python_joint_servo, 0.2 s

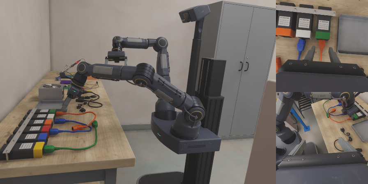R joints -1 3 -3 87 27 83 101, 423 -165 246, 14 72 -68, 97 -25 -7, 110. L joints -10 60 29 46 121 -66 37, 716 40 60, 47 0 -88, 0 -100 0, 45. Torso joints 385. Camera 632 1135 411, -26 -94 -23, -96 25 7
right.servo_j([-0.025, 0.056, -0.057, 1.521, 0.474, 1.443, 1.764])
right.gripper.move(0.110)
left.servo_j([-0.176, 1.048, 0.515, 0.810, 2.107, -1.152, 0.647])
left.gripper.move(0.045)
torso.move(0.385)

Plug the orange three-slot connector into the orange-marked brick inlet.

left.servo_j([-0.172, 1.079, 0.512, 0.784, 2.101, -1.139, 0.638])
